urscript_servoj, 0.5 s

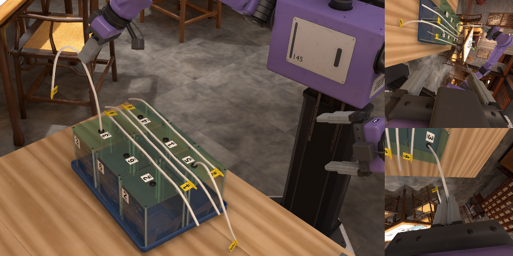R joints 126 28 55 58 60 100 -116, 692 -350 362, 38 -45 -81, 91 36 22, 5. L joints 132 48 37 68 38 -103 24, 565 261 353, -4 -90 -44, -9 -44 89, 94. Torso joints 728. Camera 1385 564 966, -63 -51 -59, -66 75 5
servoj([2.2063, 0.4809, 0.9594, 1.0195, 1.0439, 1.7450, -2.0168]) # right
rq_move(242) # right
servoj([2.3118, 0.8439, 0.6386, 1.1863, 0.6632, -1.7939, 0.4124]) # left
rq_move(0) # left
set_torso([0.728])

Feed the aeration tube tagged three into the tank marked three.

servoj([2.1964, 0.5080, 0.9574, 1.0708, 1.0336, 1.7222, -1.9719]) # right
rq_move(240) # right
